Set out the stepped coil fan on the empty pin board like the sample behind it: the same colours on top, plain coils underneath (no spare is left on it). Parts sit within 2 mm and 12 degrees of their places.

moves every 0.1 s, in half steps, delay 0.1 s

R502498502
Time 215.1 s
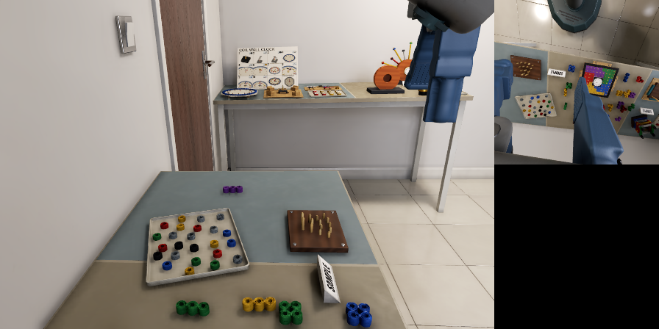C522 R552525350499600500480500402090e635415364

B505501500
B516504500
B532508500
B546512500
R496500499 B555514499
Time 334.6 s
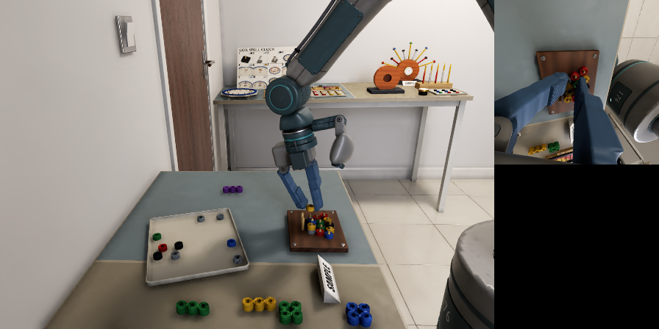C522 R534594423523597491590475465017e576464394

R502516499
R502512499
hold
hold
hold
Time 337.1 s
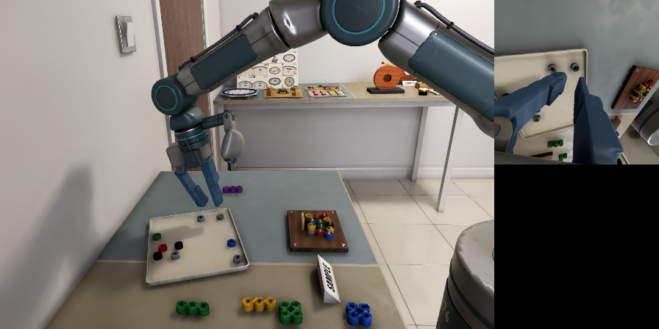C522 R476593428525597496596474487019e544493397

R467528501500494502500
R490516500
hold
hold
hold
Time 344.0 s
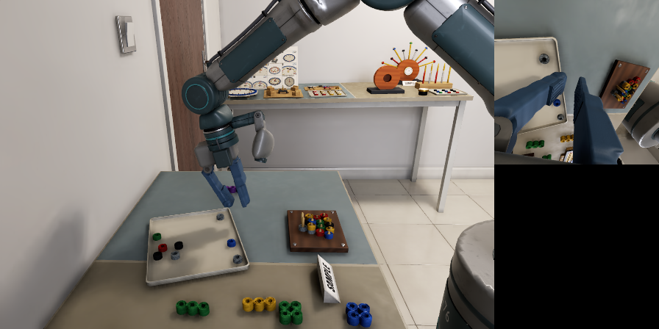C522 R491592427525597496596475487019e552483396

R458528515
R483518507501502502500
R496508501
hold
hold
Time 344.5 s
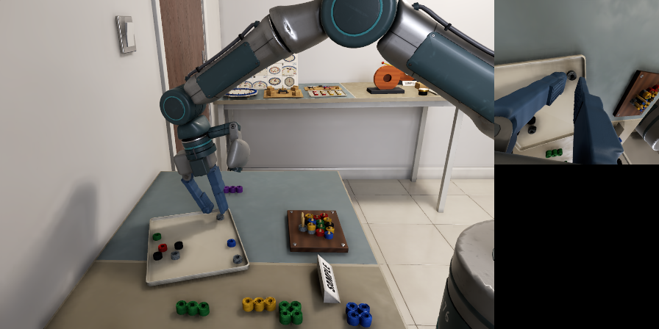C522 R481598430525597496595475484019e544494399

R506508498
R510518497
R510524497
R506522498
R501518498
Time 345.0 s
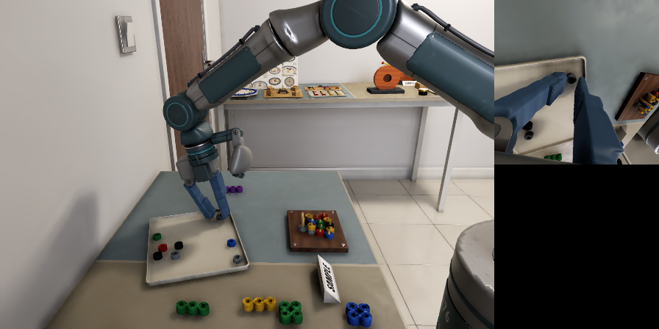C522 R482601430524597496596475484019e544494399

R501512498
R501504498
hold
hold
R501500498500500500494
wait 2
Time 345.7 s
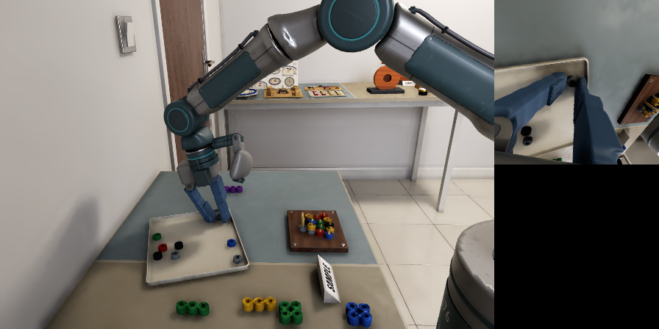C522 R482604430524597496596475484018e543496400

hold
R502494499
R502480499
R513464494
R532452487500498500500
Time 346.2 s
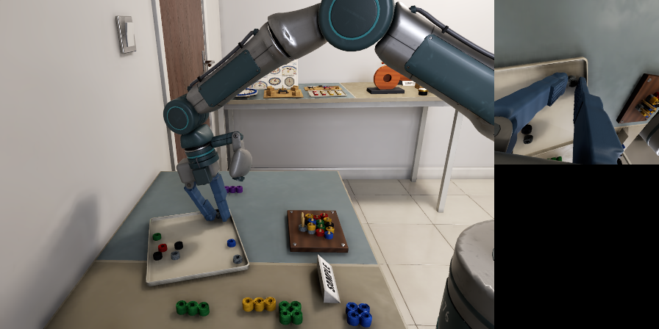C522 R482602430524597496596475484017e544495400

R556452478500496500500
R579458468500496500500
R596466463500496500500
R601474460500494498500
R602480461500494498500
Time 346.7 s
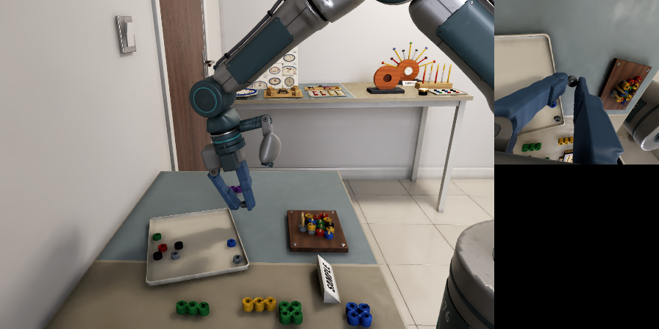C522 R499592424524597497596476487017e555479395

R602486462500494498500
R601490464
R595498464500496498500
R576504470500496498500
R551510480500496498500
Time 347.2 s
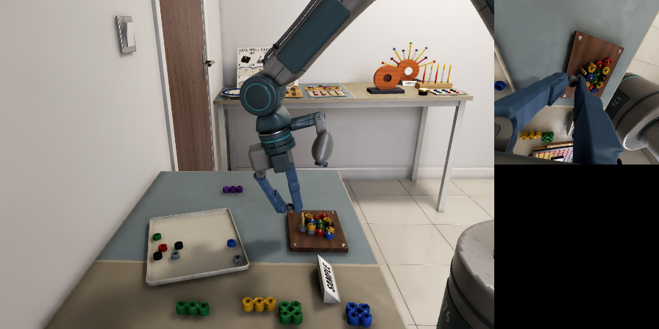C522 R523591415524597498597476492017e571465388

R526510489
hold
hold
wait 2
R502500500
R502504500
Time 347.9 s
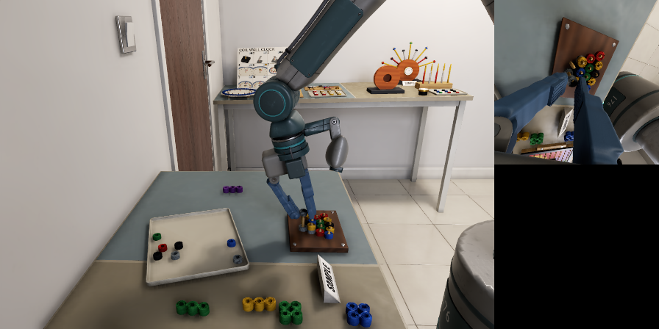C522 R528592413525597498597475493017e574463387

R502508500
R502512498
R502514498
R502514498
R502508500
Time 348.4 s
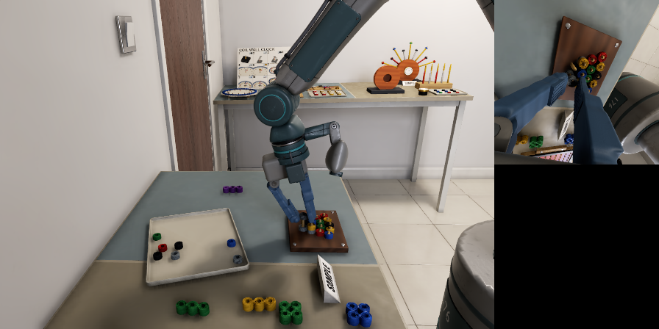C522 R528595413525597498597475493017e572464388

hold
hold
hold
R502498500500500502510
hold
R502496500
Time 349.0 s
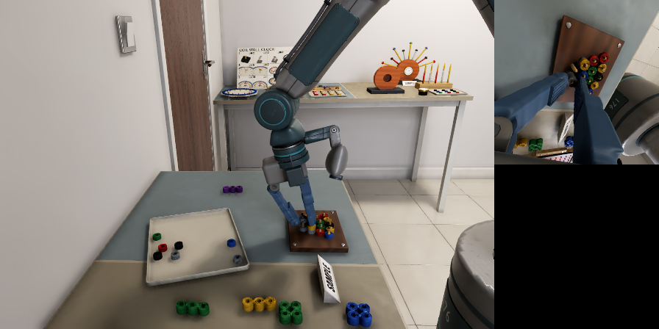C522 R528597413525597498597475493017e572465388

hold
R502488498
R502478498500500500492
R485468497500502500500
R458464493500508500500
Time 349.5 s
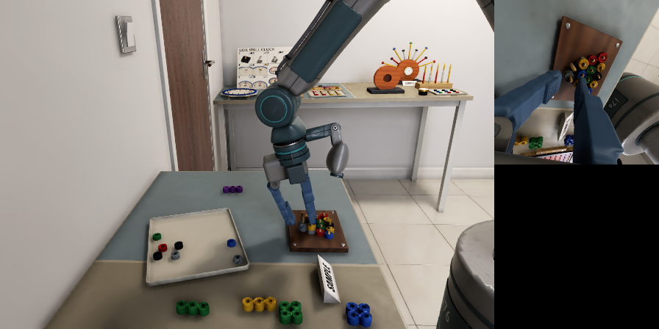C522 R528595413524597498597476493027e573464387

R427470489500516498500
R403478487500524498500
R388488486500528500500
R381494484501530502500
R383500485501530502500
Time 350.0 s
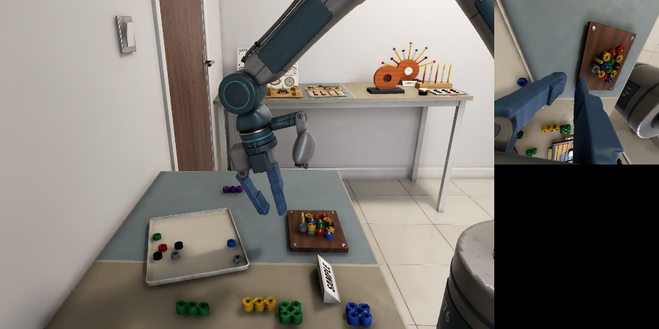C522 R509588411525597494594475479019e565469387

R382504485500530500500
R382508484500530500500
R382514483501530502500
R389520485499532503500
R397528487499532503500
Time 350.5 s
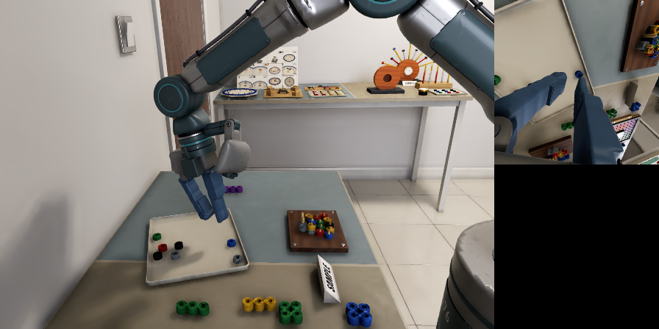C522 R480590407523597489585474455019e547486389

R420532490500526503500
R452532493501518502500
R479522498500510503500
R494510500
R500502500500502503500
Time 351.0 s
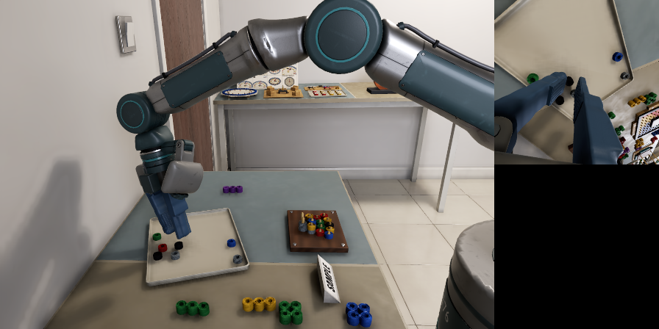C522 R462597405520597484575474439019e536502390

hold
hold
R506506497
R510516493
R508522494
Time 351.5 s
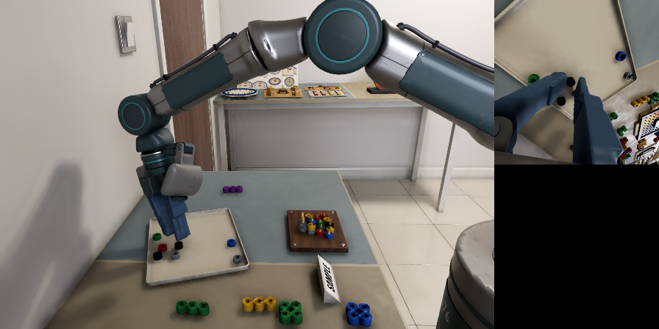C522 R462598405519597484575475439019e536502390

R504522499
R501518501
R501512499
R501506499
hold
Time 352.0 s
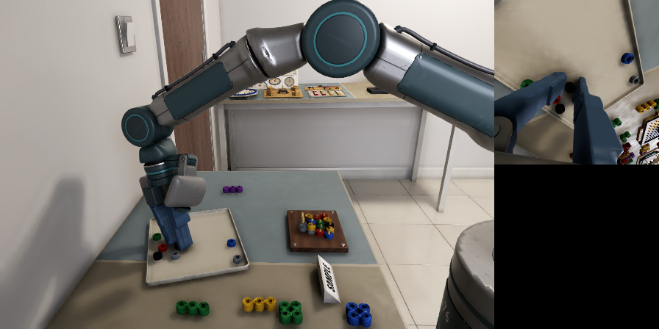C522 R463603404519597484575475439019e535503391

hold
hold
R503500500500500500494
hold
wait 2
R503494500
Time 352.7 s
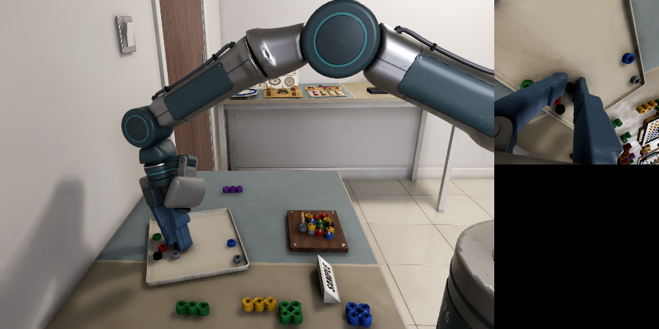C522 R463604404519597484575475439017e535504390

R503480500
R514462500500498500500
R535450504
R566448510500496500500
R593454514500494500500
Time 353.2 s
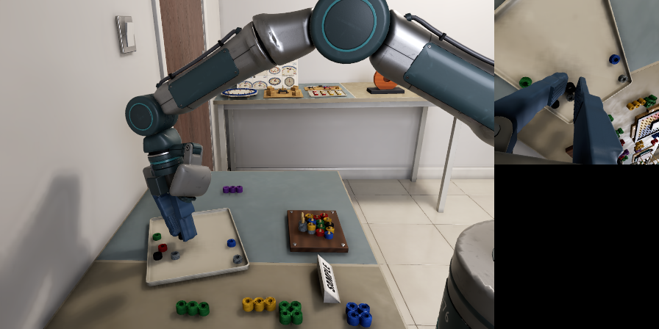C522 R467597405519597484576476439017e538498390

R612464517500492500500
R618472517500492497500
R621480519500492497500
R621484517500492497500
R622488518499490499500
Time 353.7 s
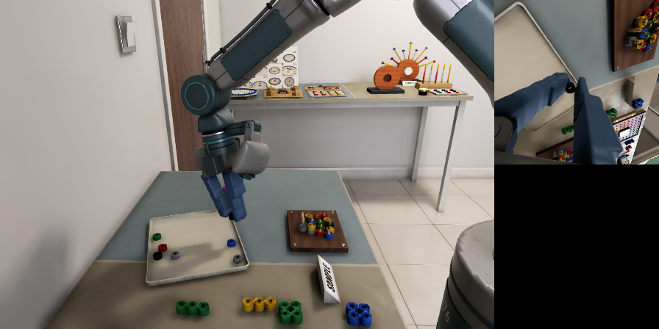C522 R495590410520597486579476444017e555478390

R621492518499490498500
R616498518502492499500
R611506517502492499500
R588512512500492497500
R559516508
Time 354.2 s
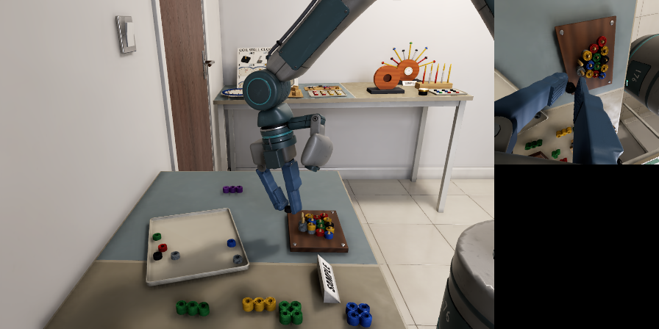C522 R523590414520597487584476451017e572465390

R530512503
R513506501
hold
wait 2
R500502497
R500506497
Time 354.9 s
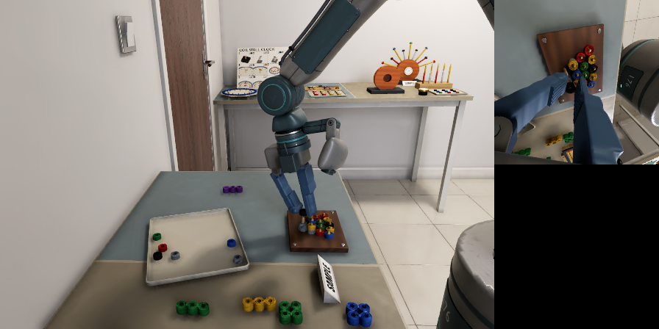C522 R529592415522597487584475452017e575464391

R502508499
R502508499
R502506499
hold
R502498499
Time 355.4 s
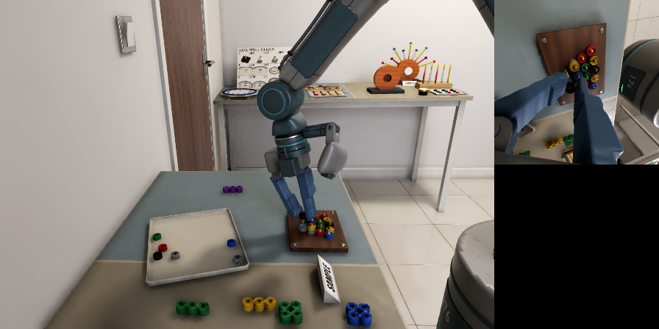C522 R529595415522597487584475452017e574465392

hold
hold
R502498499501498502510
hold
R503496498500500500500
hold
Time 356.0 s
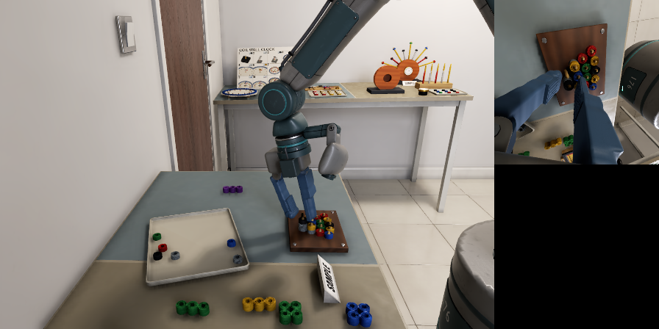C522 R529595415521597488584476452027e574465391

R503492498
R502486499500500500492
R490478490500506500500
R470476480500516500500
R445478463500530500500
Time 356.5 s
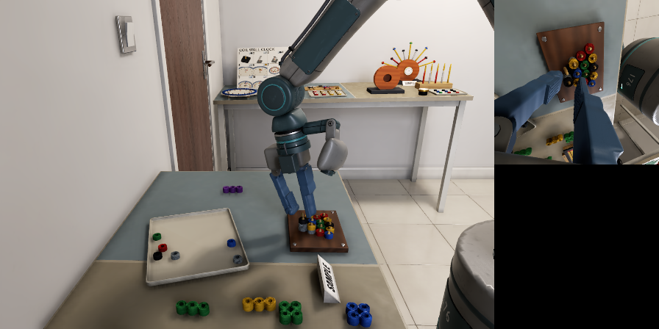C522 R528592414521597487583475450020e575464391

R427486453500544500500
R416494446500556500500
R412500445500560500500
R413506443500560500500
R413510447501560503500
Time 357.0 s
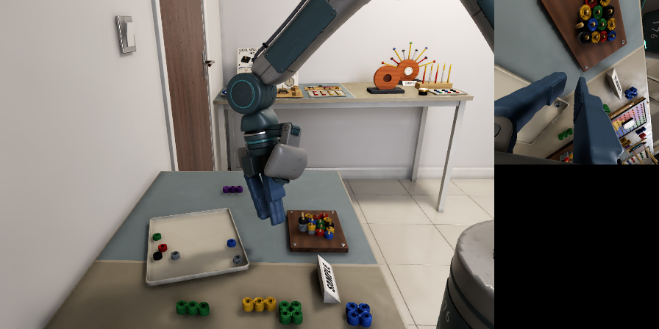C522 R508590402515597480555475420019e568467388

R418516450501560503500
R423522453499560502500
R439528462500552502500
R463528477500536502500
R485518489500520502500
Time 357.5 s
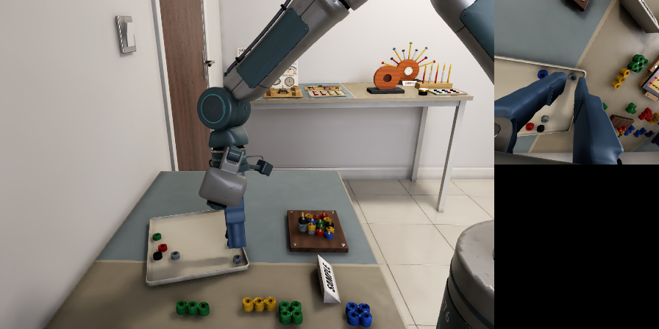C522 R490596391504597476512475404019e559473385

hold
hold
hold
hold
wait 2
R500508494
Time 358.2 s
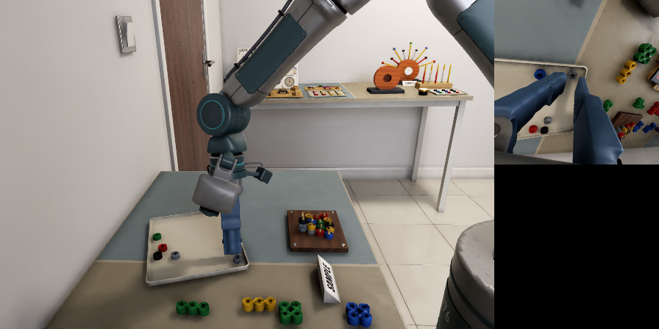C522 R488598390502597475506475403019e558474385

R500518490
R502524490
R502522496
R502518500
R502514502
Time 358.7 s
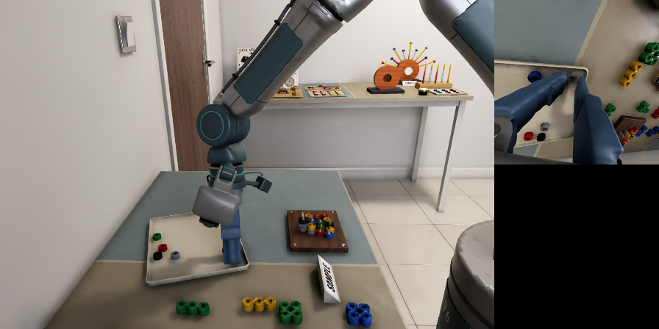C522 R488603389502597475507475403019e555476385

hold
R502500500
hold
hold
R502500500500500500494
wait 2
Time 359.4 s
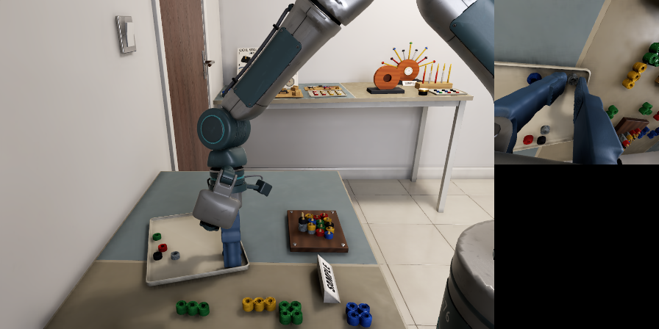C522 R488604389502597475507475403018e555477385

hold
R502492500
R502478498
R510464506
R525456515
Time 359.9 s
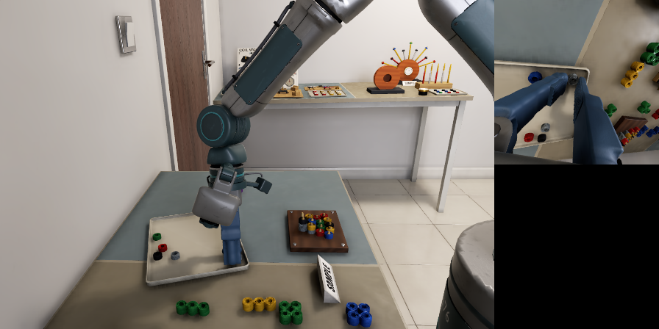C522 R488601389502597475507475403017e555476385

R543458532
R560460546
R572468555
R578476559
R578482559
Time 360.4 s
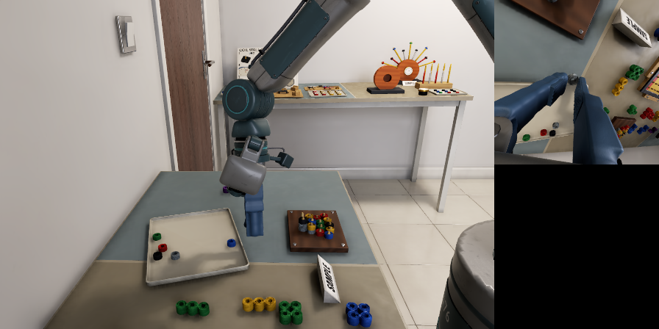C522 R501593399501597475506475403017e566469388

R578486559500498498500
R576490557
R572498555
R558504544
R539510529
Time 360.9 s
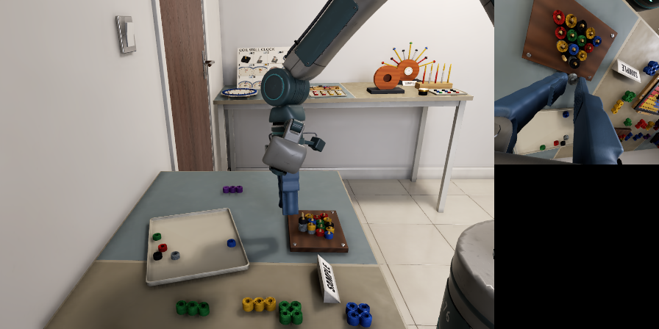C522 R520591414501597475507474404017e577464393

R521508513
hold
hold
R502498498
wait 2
R502502498
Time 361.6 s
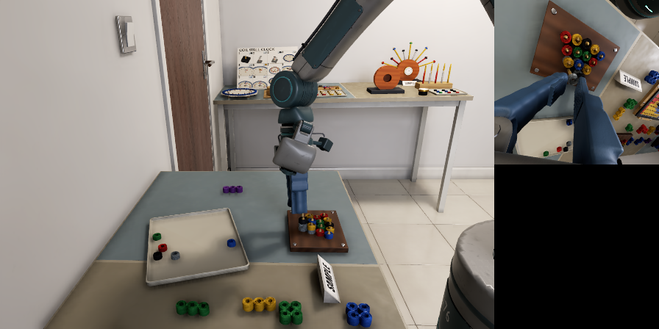C522 R524592417502597475507475403017e578463395

R502504498
R502508500
R502508500
hold
hold
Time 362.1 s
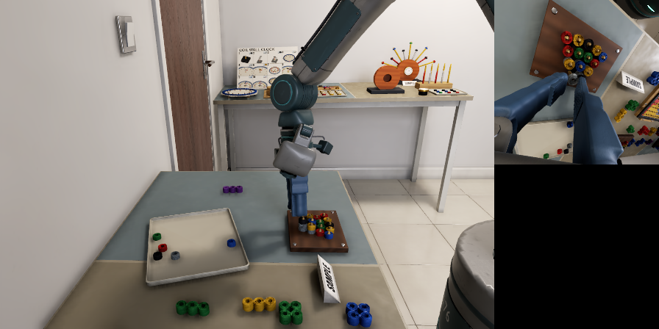C522 R524594417502597475507475403017e578464396

hold
R502498498500500500510
hold
hold
R500496496
R502494494
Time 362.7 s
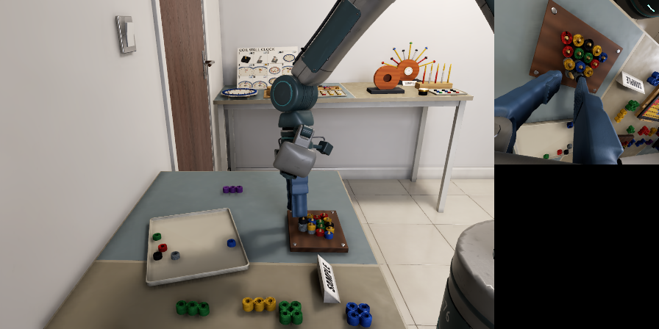C522 R524595417502597475507475404027e577464396

R502488496500500502492
R498482496
R474474489
R445470480
R417474469
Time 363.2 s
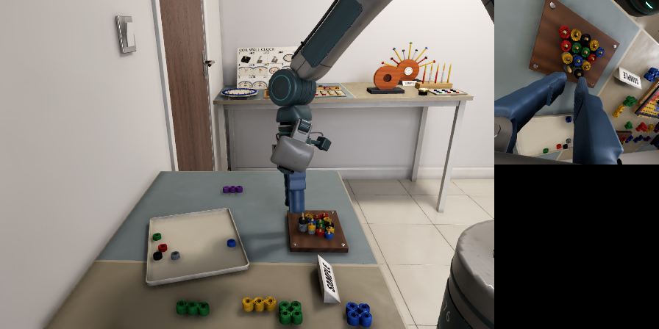C522 R521591415501597475507475403019e578463394

R399482463
R391492460500500500500
R389498460
R389502459
R389506459
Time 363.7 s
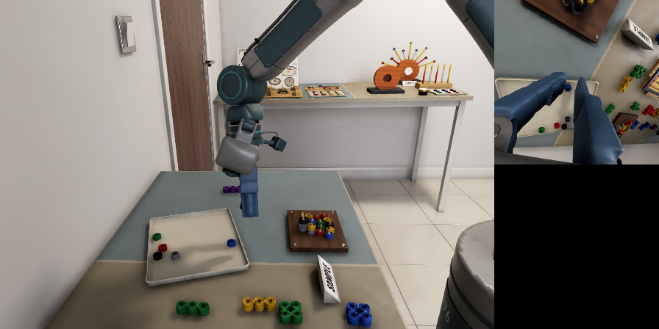C522 R495588407502597475507475403019e566470391

R391510461500502502500
R393516461
R399524463
R411532469
R439534480
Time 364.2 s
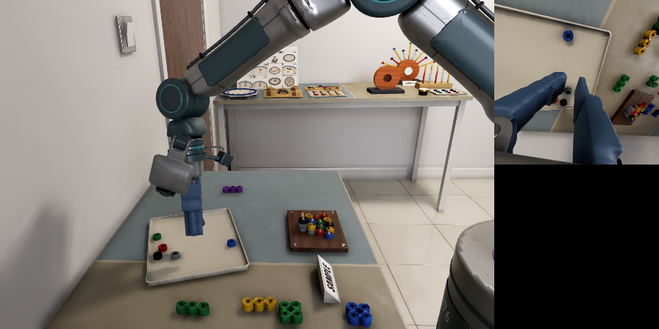C522 R468592397502597475506475403019e549484389

R470528489
R492516496
hold
hold
hold
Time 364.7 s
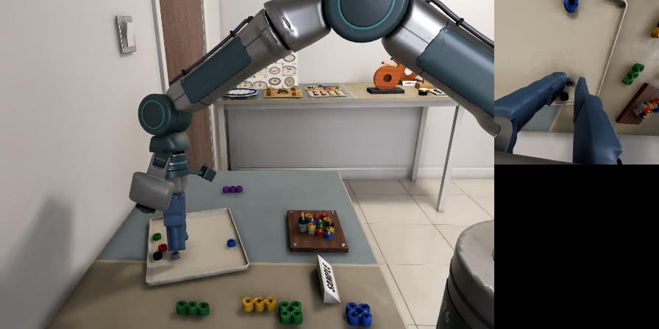C522 R462598395502597475507475403019e542491388

hold
hold
hold
R502496502
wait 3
R502508492
R502518488
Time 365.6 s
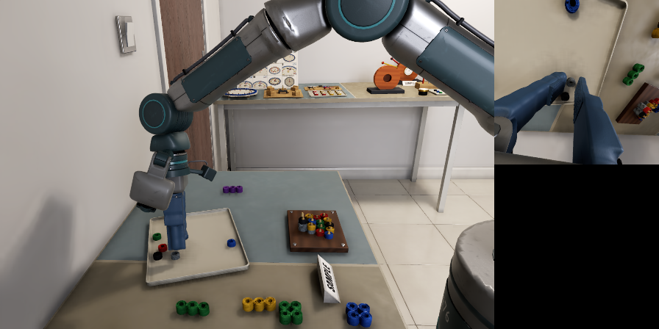C522 R462598395501597475507475403019e542491388

R502524490
R502522496
R502518500
R502512500
hold
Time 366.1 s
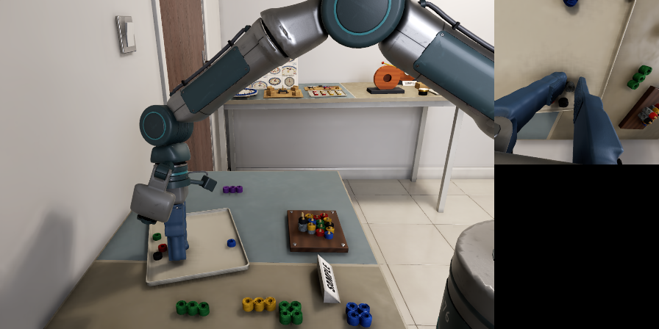C522 R462603394502597475506475403019e541493388

R502502500
hold
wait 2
R502500498500500500494
hold
hold
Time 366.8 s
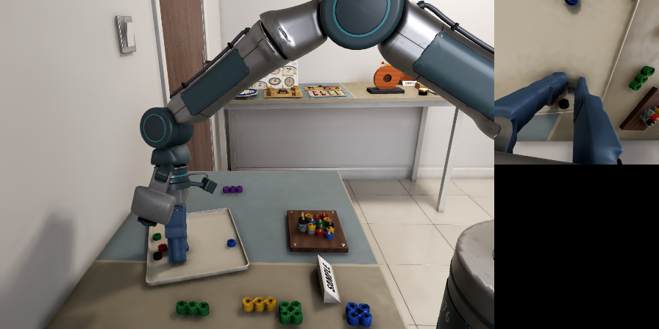C522 R461604394501597475507475403018e540494388

hold
R502492498
R502480498
R512464502
R530452509
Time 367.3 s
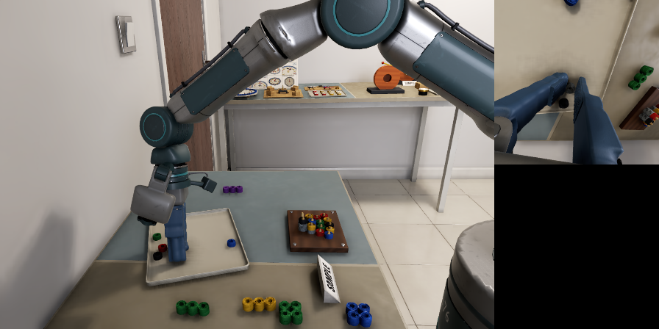C522 R461602394501597475506475403017e541493388

R557452520
R579456529
R595466534
R601474534
R603480534
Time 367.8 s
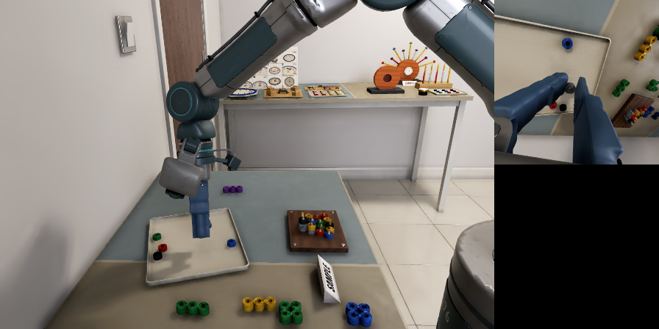C522 R476592399501597475507475403017e552480389

R603484534
R604486536500498498500
R604490536
R603494536
R603496534
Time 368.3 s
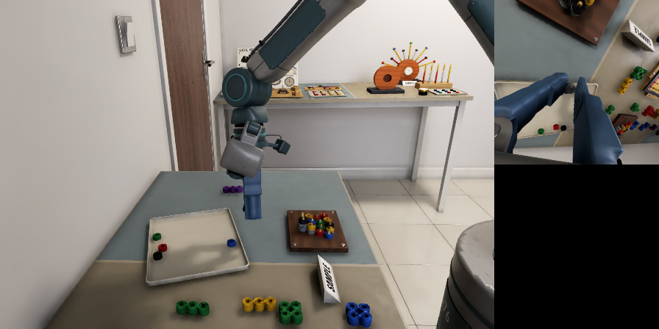C522 R501589408501597475507475404017e568468392

R599500533
R593506531
R577512525
R551516516
R526512507
